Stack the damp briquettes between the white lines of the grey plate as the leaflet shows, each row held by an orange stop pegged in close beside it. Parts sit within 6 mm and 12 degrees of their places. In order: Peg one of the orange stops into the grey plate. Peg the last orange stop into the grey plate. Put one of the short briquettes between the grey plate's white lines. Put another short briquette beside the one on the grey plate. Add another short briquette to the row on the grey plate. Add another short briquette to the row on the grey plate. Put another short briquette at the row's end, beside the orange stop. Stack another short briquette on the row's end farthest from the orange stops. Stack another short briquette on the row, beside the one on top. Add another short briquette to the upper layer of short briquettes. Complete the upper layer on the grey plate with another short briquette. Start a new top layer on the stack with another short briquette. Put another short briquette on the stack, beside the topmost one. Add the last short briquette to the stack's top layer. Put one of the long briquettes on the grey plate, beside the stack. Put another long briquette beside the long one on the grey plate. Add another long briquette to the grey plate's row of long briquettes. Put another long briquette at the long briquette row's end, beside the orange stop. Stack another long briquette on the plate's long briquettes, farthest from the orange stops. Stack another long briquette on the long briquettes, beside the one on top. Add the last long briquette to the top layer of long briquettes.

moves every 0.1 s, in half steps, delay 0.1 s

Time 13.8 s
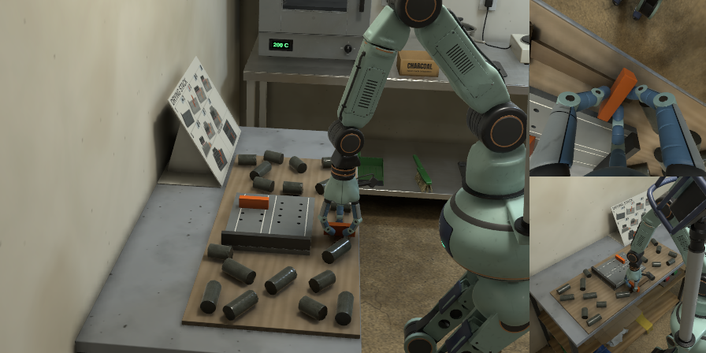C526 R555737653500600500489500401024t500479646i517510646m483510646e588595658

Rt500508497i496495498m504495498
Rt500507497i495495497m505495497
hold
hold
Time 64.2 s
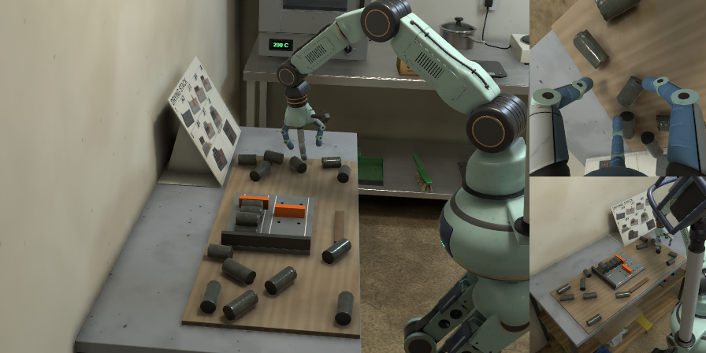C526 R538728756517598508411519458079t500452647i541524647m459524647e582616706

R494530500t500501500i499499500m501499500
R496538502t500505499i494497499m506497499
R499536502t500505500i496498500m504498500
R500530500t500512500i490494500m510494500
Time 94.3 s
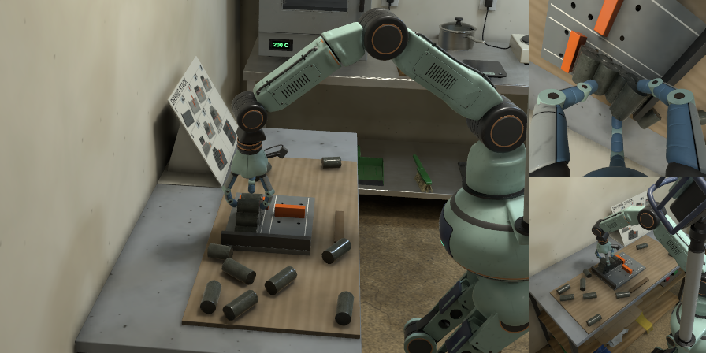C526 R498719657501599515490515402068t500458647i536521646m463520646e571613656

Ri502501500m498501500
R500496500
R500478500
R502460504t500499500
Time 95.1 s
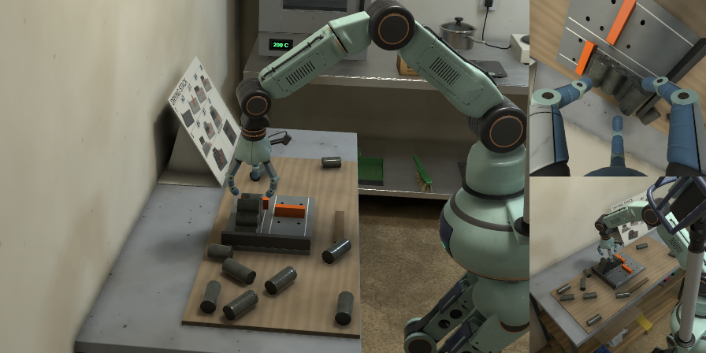C526 R501712661501599515491515402079t500452647i541524647m459524647e576606659

R563496611501494498500
R563500611501494498500
R563502611503494500500
R563502611503492500500
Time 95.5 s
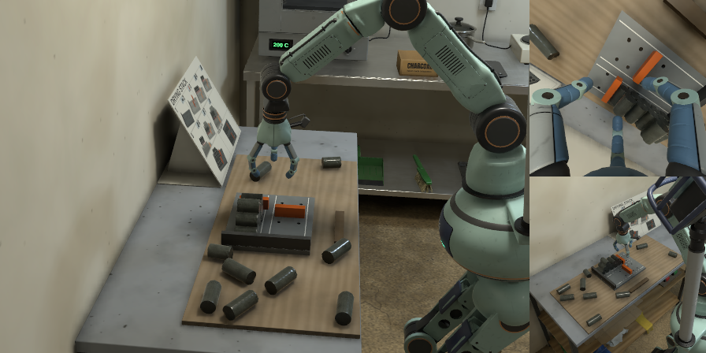C526 R515710687500599516495516401079t500452647i541524647m459524647e585598669

R563504611504492498500
R564506612504494498500
R563508611503494500500
R563510611501494498500
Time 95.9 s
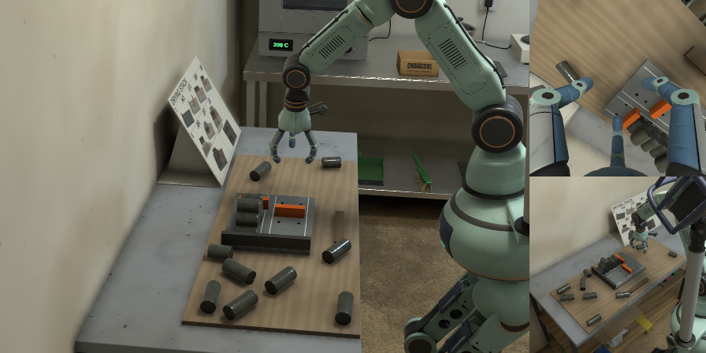C526 R529711710499598517501517402079t500452647i541524647m459524647e592594678

R563514611501494498500
R563518611503494500500
R563520611504492498500
R562524608504494498500
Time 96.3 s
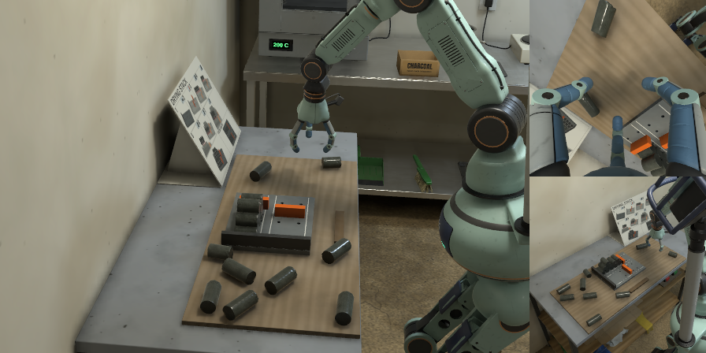C526 R542714734498598518505518402079t500452647i541524647m459524647e596593688

R559534605503494500500
R556542600503494500500
R542548574503496500500
R526550544503498500500
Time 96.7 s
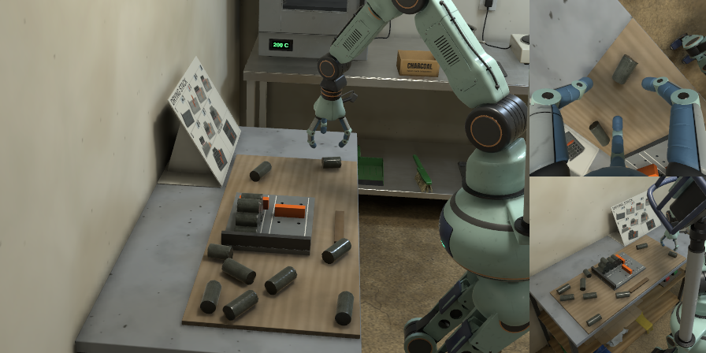C526 R554720754498598519510519402079t500452647i541524647m459524647e598598700

R510530519
R502510507
hold
hold
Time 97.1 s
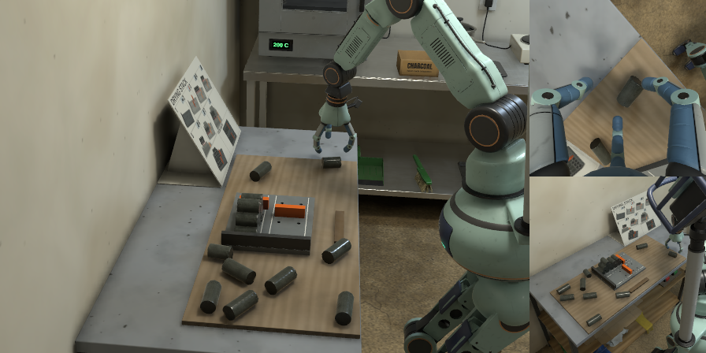C526 R559727763498598520512520403079t500452647i541524647m459524647e597602706

R497516497
R495532496500502500500t500501500i499499500m501500500
R497538497t500505499i494497499m506497499
R500536500t500505500i496498500m504498500
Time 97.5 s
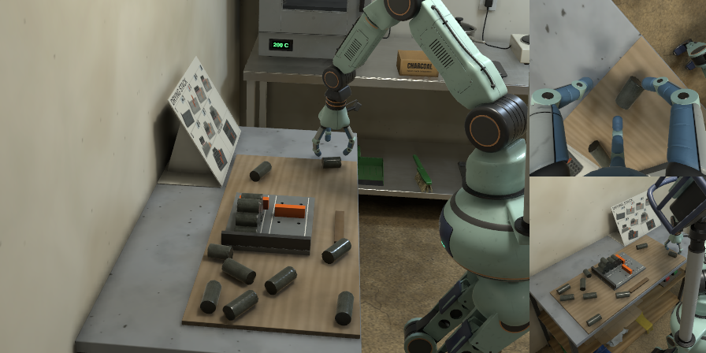C526 R559731763498598520511520403079t500452647i541523647m459524647e595603707

R500528500t500512500i489494500m510494500
R500520500t500511500i490494500m510494500
R501512498t500508500i494496500m507496500
Rt500499500i497499499m503499499
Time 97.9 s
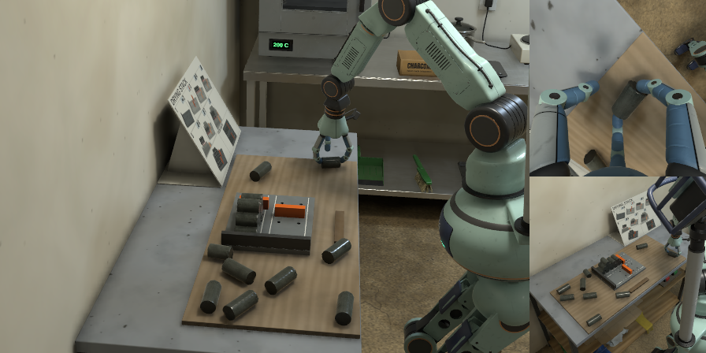C526 R558737763498598520511520403059t500464646i533518647m466518647e593607709

Rt500499499i494499498m506499498
hold
Rm506499499
hold
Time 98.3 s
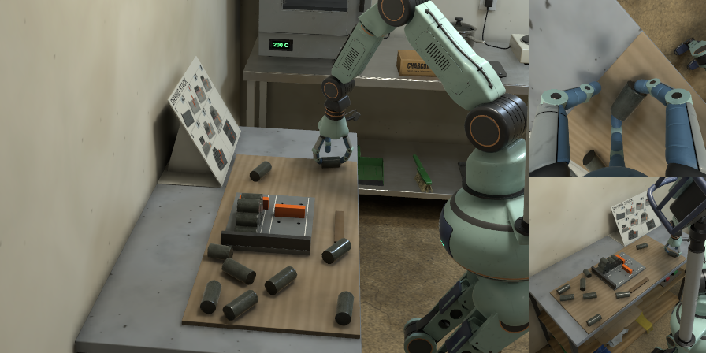C526 R559737762498598520511520403057t500465646i533517646m466517646e593607709

hold
R499482502
R498458499
R492436488500502500500
R483424471
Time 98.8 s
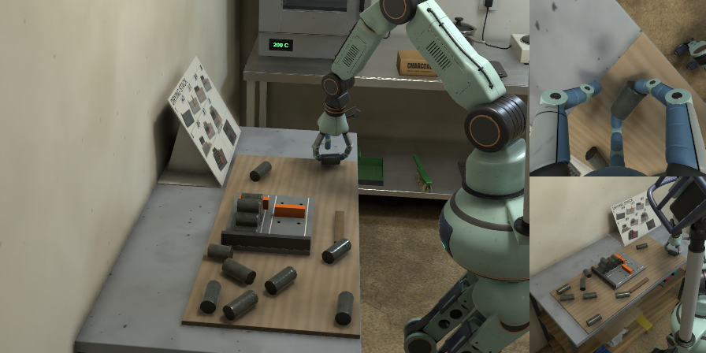C526 R558733762498598520511520403058t500465645i533517646m466517646e594605707

R465428446500504500500
R451438422498506499500
R443450407497506500500
R440460402497506500500
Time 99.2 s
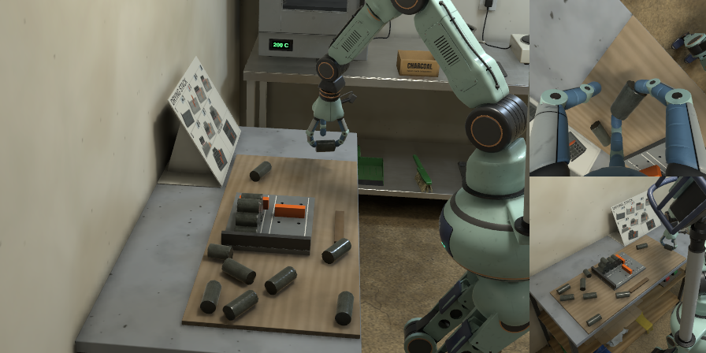C526 R553720754498598520508520402058t500465645i533517646m466517646e597596696

R438468398497506500500
R438476398497506500500
R438480398497506500500
R438484398497506500500
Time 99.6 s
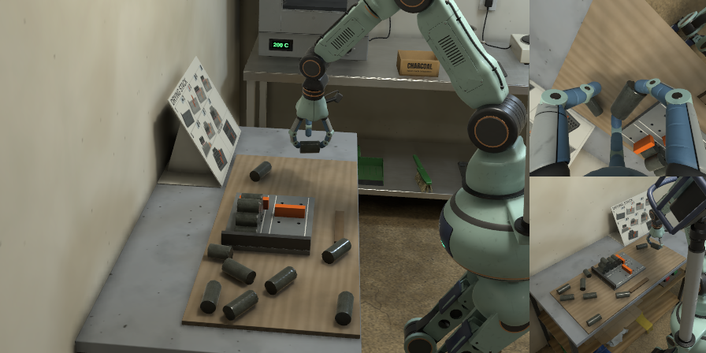C526 R538711730499598519503519402058t500465645i533517646m466517646e595593685

R436486396497506500500
R436490396497506500500
R435492395497508500500
R435494395497508500500
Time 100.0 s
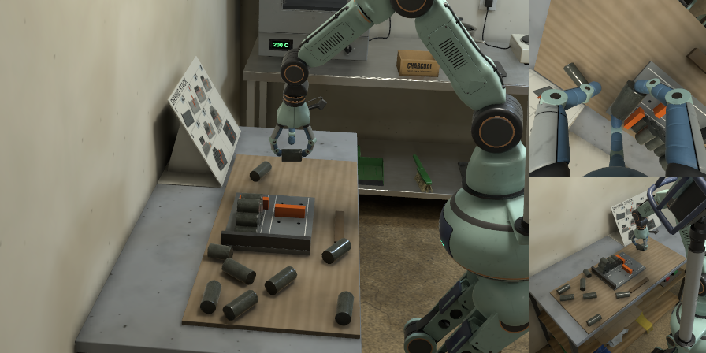C526 R525708708500598518499518402058t500465645i533517646m466517646e591594676

R438496398497506500500
R438498398496506502500
R438500398496506502500
R440504402497506500500
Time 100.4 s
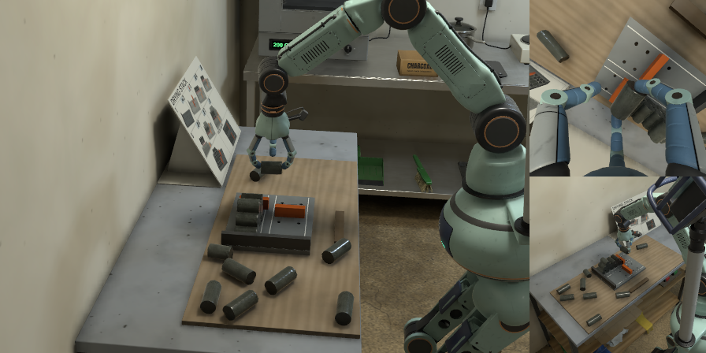C526 R511707685501599517493517402058t500465645i533517646m466517646e583599668

R452508421497504500500
R465510440497504500500
R481506467499502502500
hold
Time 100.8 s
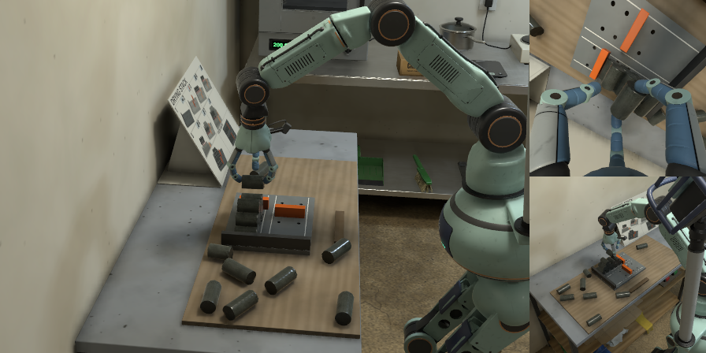C526 R500708667502599515489515402058t500465645i533517646m466517646e576607661

hold
hold
hold
hold
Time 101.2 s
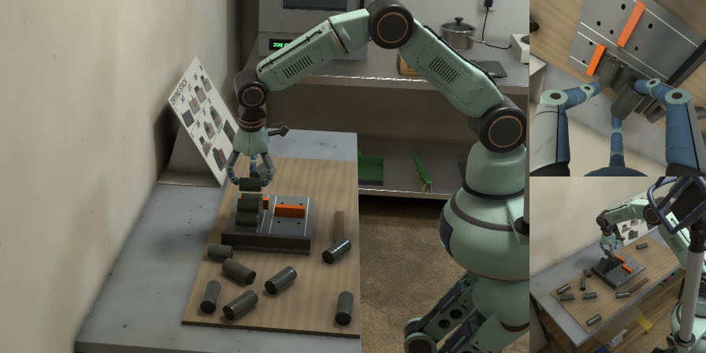C526 R499708666502599515489515402058t500465645i533517646m466517646e575607660

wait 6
R500504500
R499518502
R499534502499502502500
R500542500
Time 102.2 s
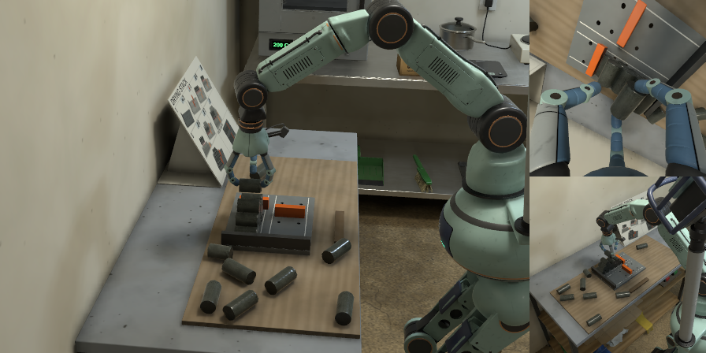C526 R499709666501599515489515402058t500465645i533517646m466517646e575608660

R501540498
R500528497
R498516496
R500506497t500497501i498501500m503501500
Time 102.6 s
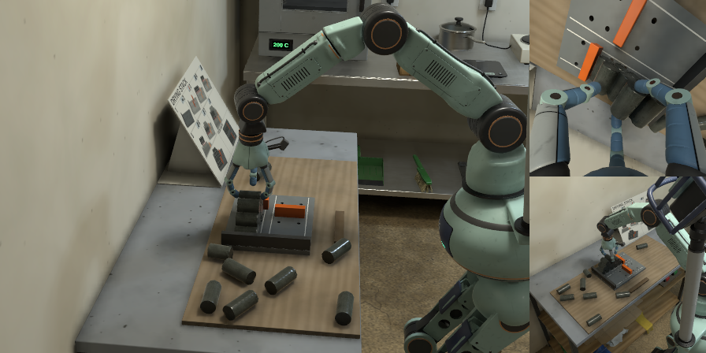C526 R499718666501599515488515402058t500465645i533517646m466517646e572611660

R501504498t500492501i504504500m498504500
R500504500t500489501i508507501m494506501
Ri508507501m493506501
Rt500495500i505504500m495504500
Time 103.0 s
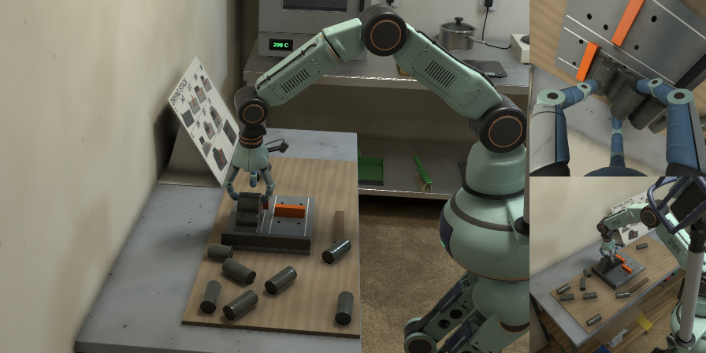C526 R499719666501599515488515402068t500457646i536520646m463520646e572612660

hold
R500496500
R500478500
R498456499500504500500
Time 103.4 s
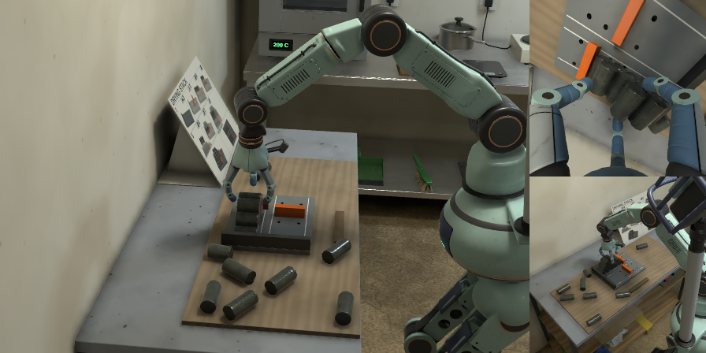C526 R499719666501599515488515402079t500453646i541524646m459524646e572612660

R495450490500522500500
R492456482500542500500
R487470473500562500500
R484482467500574500500
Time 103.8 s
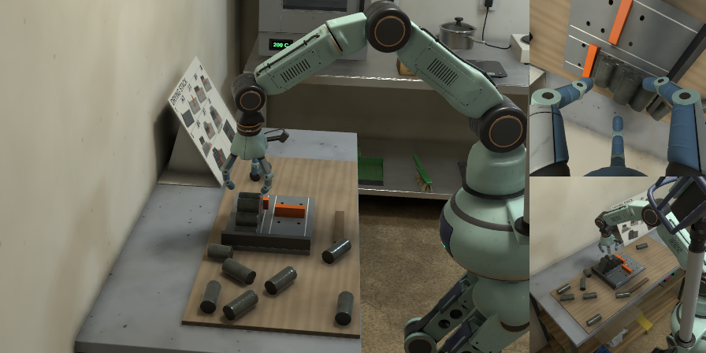C526 R498709664503599514472514405079t500453646i541524646m458524646e574609659

R482492466497578500500
R482494466499578502500
R484498467499580502500
R484500467499580502500
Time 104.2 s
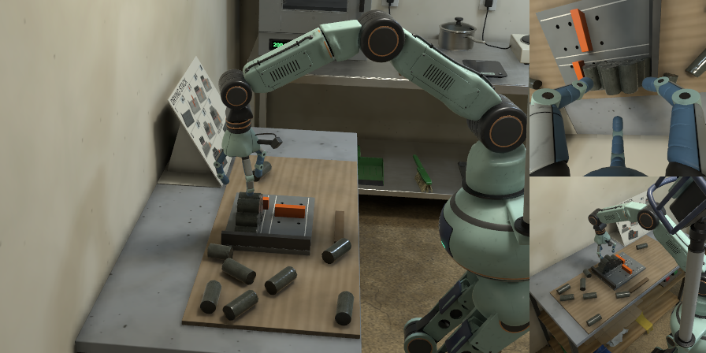C526 R495706656510599510425514435079t500453646i541524646m458524646e570615657

R482500469499578502500
R484502467499580502500
R484504467499582502500
R484506467499578502500
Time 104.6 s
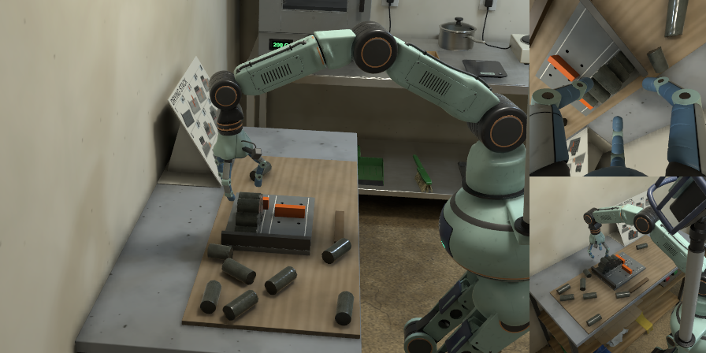C526 R491706649513599502401513489079t500453646i541524646m458524646e566621656

R483508464499580502500
R483510464500580503500
R485512466500578503500
R485514466500580503500
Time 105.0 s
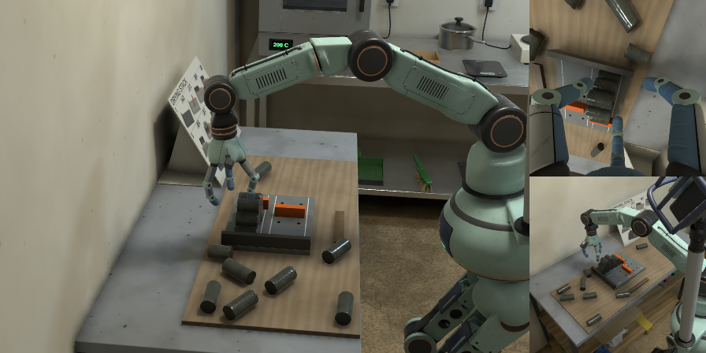C526 R487708641511599495412512546079t500453646i541524646m458524646e564625654

R484516467500582503500
R484518467500580503500
R485522466500578500500
R485528463500580500500
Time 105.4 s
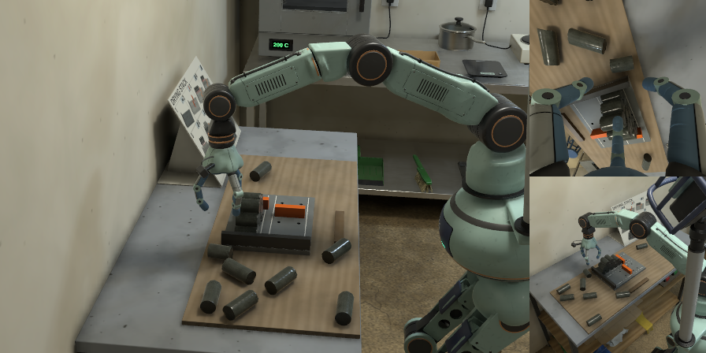C526 R484711634505599491453511588079t500453646i541524646m458524646e563627652

R485540466502580501500
R485550468502576501500
R488560474500558503500
R493558483500538503500
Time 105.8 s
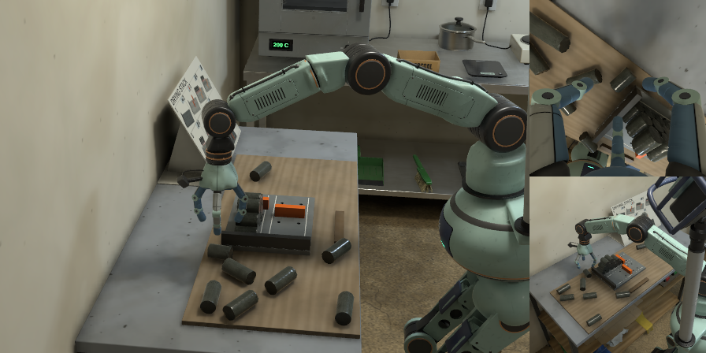C526 R481720626500599490510510599079t500453646i541524646m458524646e562632648

R498538493500518500500
hold
hold
hold
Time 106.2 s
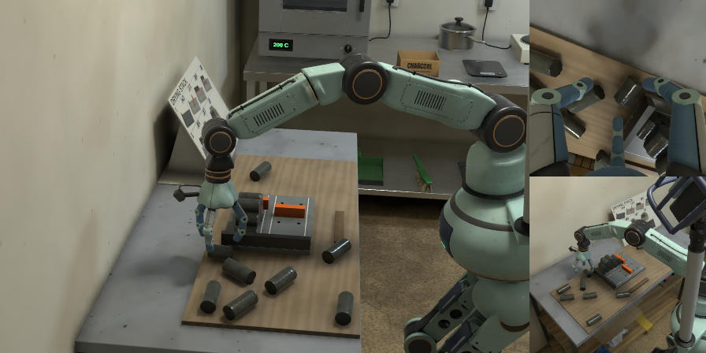C526 R479728624498600490527510596079t500453646i541524646m458524646e560636646

hold
R504514501500502500500
R507530501t500501500i499499500m501499500
R504538501t500504500i495497500m506497500
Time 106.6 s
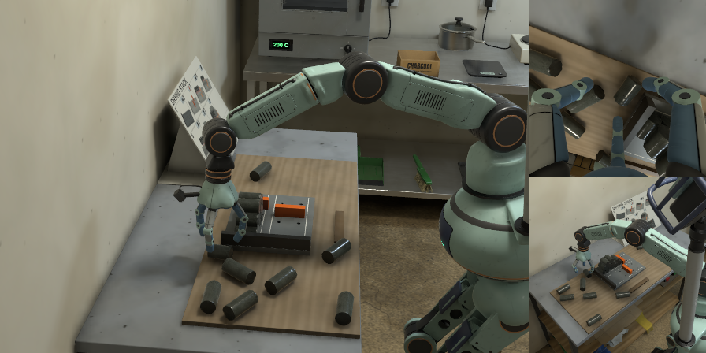C526 R479728624498599490527510596079t500453646i541524646m458524646e561636646

R502538501t500505500i496498500m504498500
R500528500t500512500i490494500m510494500
R500520500t500512500i490494500m510494500
R500510500t500511500i490494500m510494500
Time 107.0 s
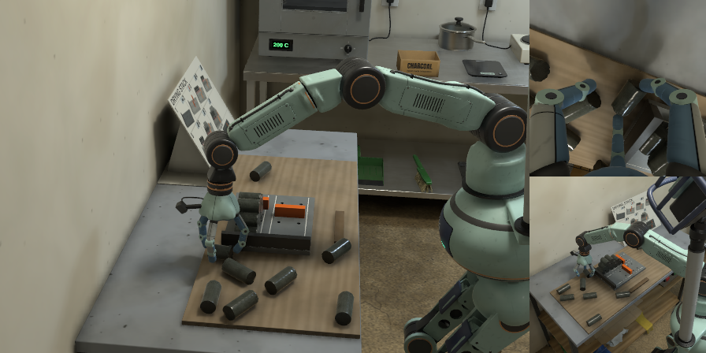C526 R480737624498600490528510595067t500459647i536521647m464521647e559639646

R500506500t500499499i497499499m503499499
Rt500499499i494498498m506498498
hold
hold
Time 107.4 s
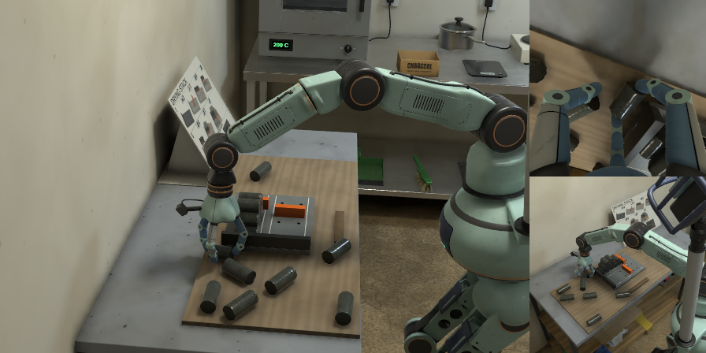C526 R480738625498600490528510596057t500465646i534517646m466518646e559640646

hold
R501480498
R500452500
R500422503499496502500
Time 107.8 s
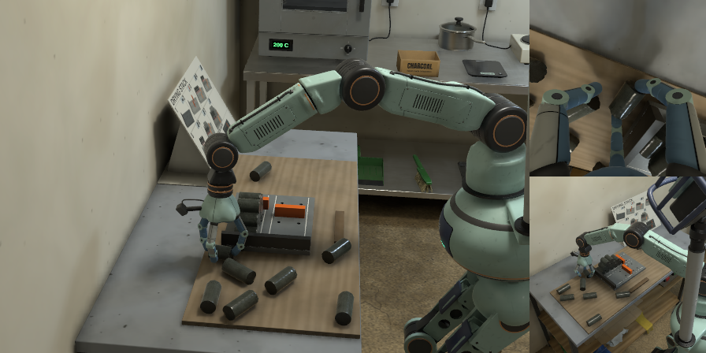C526 R481736624498600490528510596057t500466646i534517646m466517646e560639646

R502400507500488500500
R505386515500474500500
R509378524500456500500
R512386532500438500500
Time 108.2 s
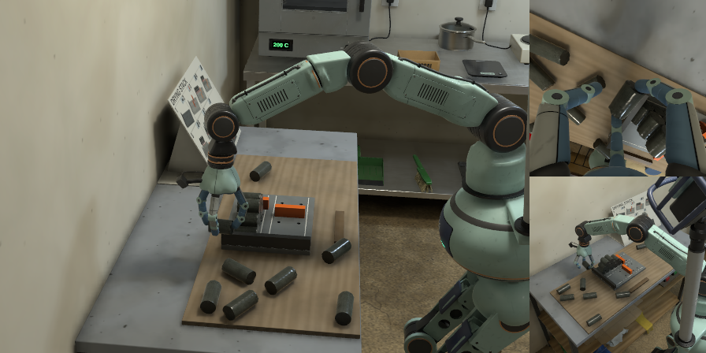C526 R481716626498599490518510598057t500466646i534517646m466517646e564628648

R514398539500426497500
R516418543500422497500
R514436544498418499500
R516452543500418497500
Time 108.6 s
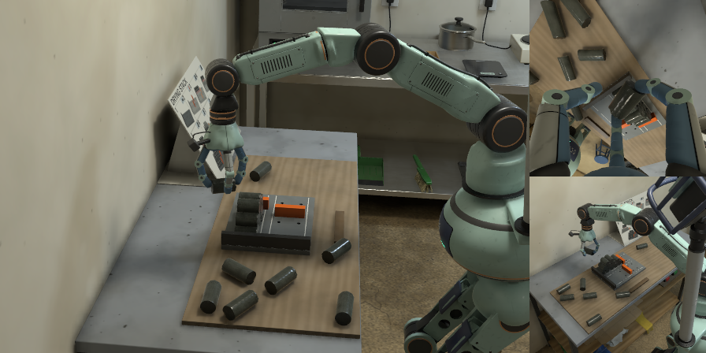C526 R484694634503599490467511594057t500466646i534517646m466517646e567619652

R516460543500420497500
R516468543500420497500
R516474543500418497500
R516482543501418498500
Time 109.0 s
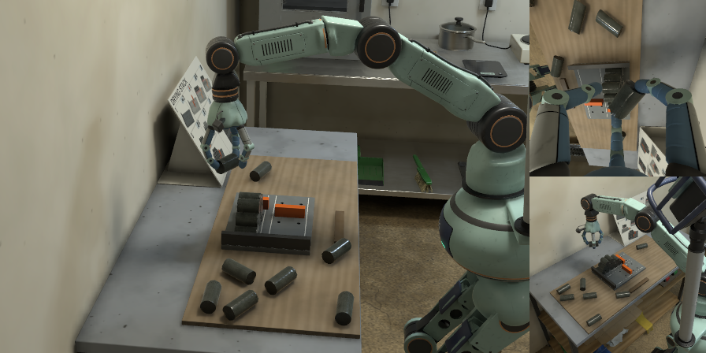C526 R488685643509599493419512558057t500466646i534517646m466517646e568617656

R516488543501420498500
R517492541500420497500
R517496541500418497500
R516502543501418498500
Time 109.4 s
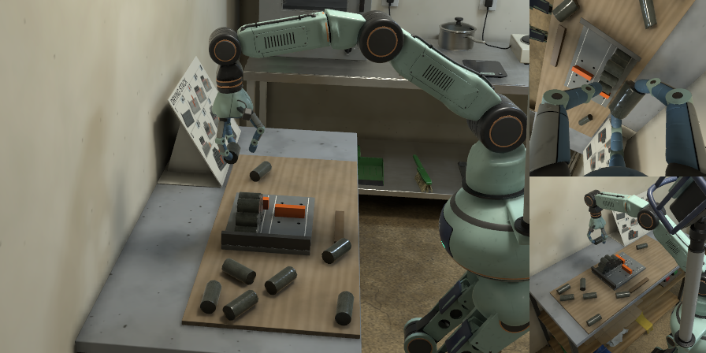C526 R492682653512599499401512502057t500466646i534517646m466517646e570614658

R517508541501418498500
R517514541501418498500
R517520541501418498500
R518530543503418500500
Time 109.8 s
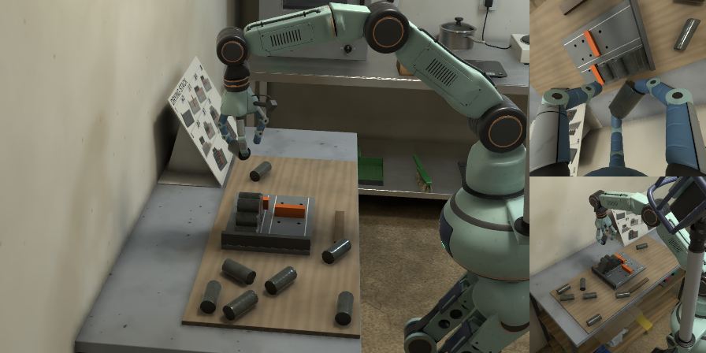C526 R495684662511599507418513444057t500466646i534517646m466517646e574609661

R517542544503418500500
R515562540501422498500
R515582537501426498500
R512584526503448500500
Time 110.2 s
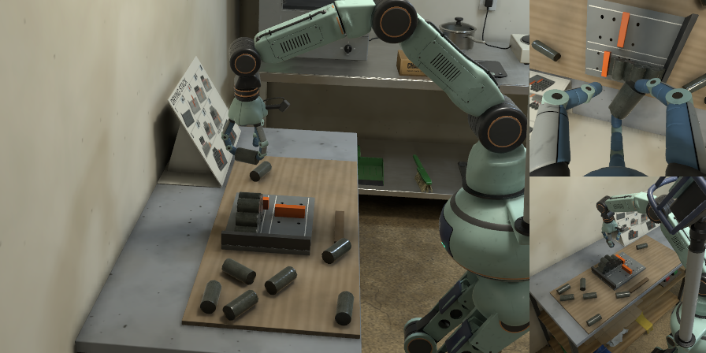C526 R499693671505599513465514408057t500466646i534517646m466517646e578605663

R507572514502474501500
R503544503500490500500
hold
R500500500
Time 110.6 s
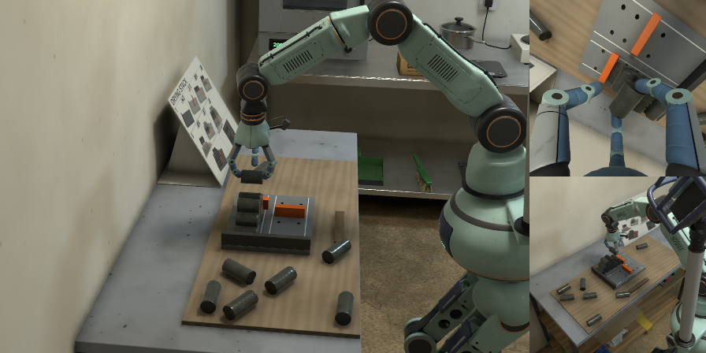C526 R500708675502599515489515402057t500466646i534517646m466517646e576607664

hold
hold
hold
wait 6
R500518497
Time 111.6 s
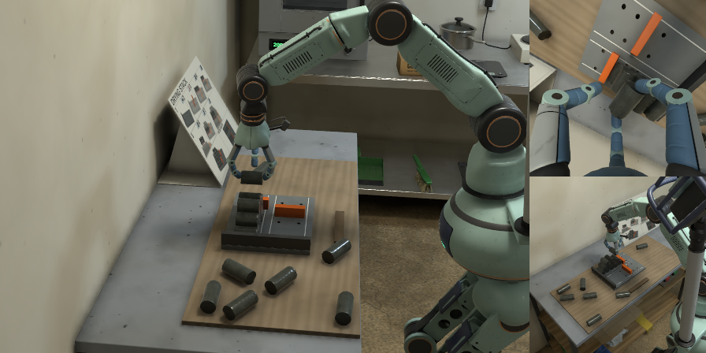C526 R500708675502599515489515402057t500466646i534517646m466517646e576607664

R498536496502502501500
R498544496
R500540497
R500528497499500502500
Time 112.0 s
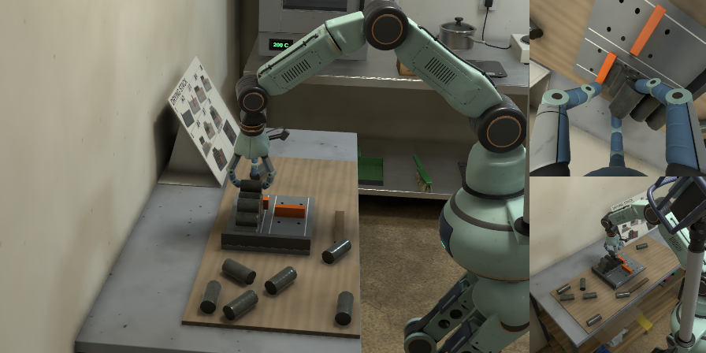C526 R500716675501599515488516402057t500466646i534517646m466517646e574609664

R500516494
R500508497t500497501i497501500m503501500
Rt500491501i503504500m497504500
R500502500t500488501i507507501m493507501
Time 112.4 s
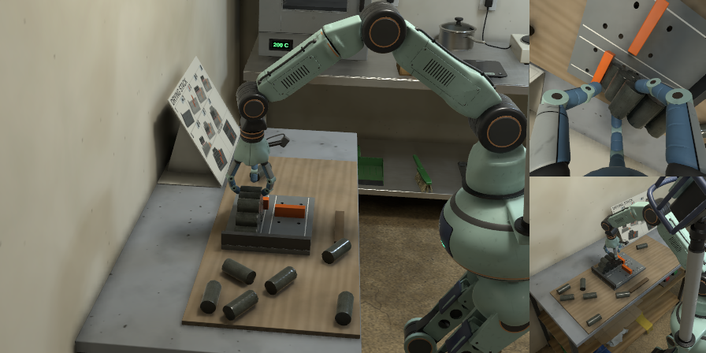C526 R500719674501599515488515402058t500464646i534517646m466517646e573611664

Rt500490500i507507500m493507500
Ri505504500m495504500
Rm498501500
R500496500
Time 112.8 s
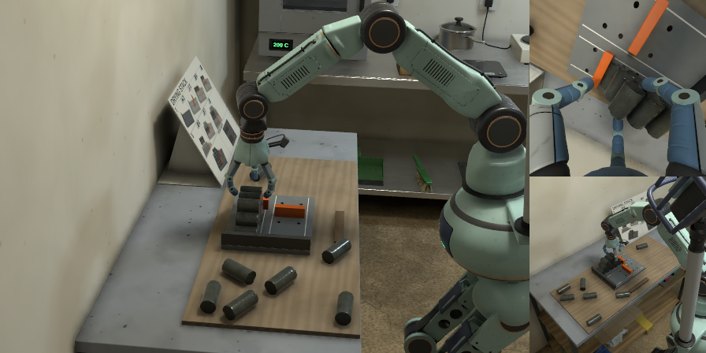C526 R500719674501599515488515402078t500453646i541524646m459524646e572611664

R500478500
R501458496500502500500t500494500i505503500m495503500
R499446470500508500500t500486500i512507500m487507500
R496446441498518499500t500487500
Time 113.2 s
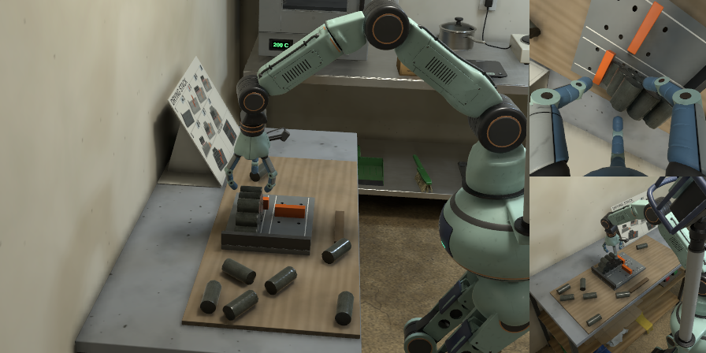C526 R500713673501599515487515402085t500449646i544525646m456525647e574609664

R495464408498528499500
R495484384497536500500
R494502373496538502500
R493512371496538502500
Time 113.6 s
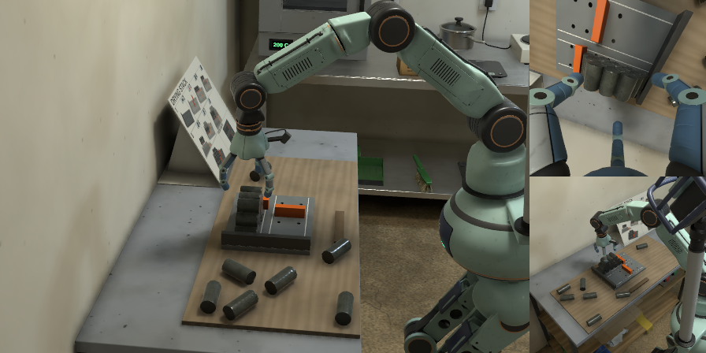C526 R499706652504599513465513407107t500438646i553531646m447531647e575608656

R493524377496536502500i501500500
R495538378496536502500
R496556390496534502500
R495570405497530500500
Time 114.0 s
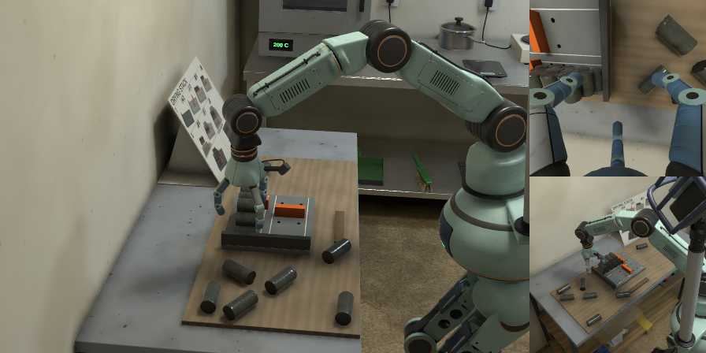C526 R498713625506599510441511420107t500438646i553531646m446531647e571616644

R497574436497520500500
R498568466
R499538489497502503500
R501514498499502502500
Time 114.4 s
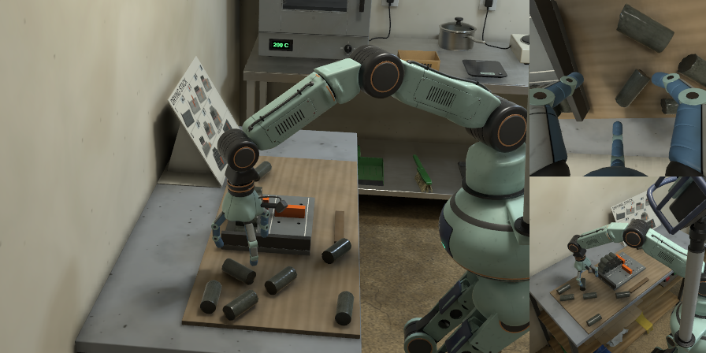C526 R497727613507599508432511427107t500438646i553531646m446531647e566628636

hold
hold
hold
hold
R500514500
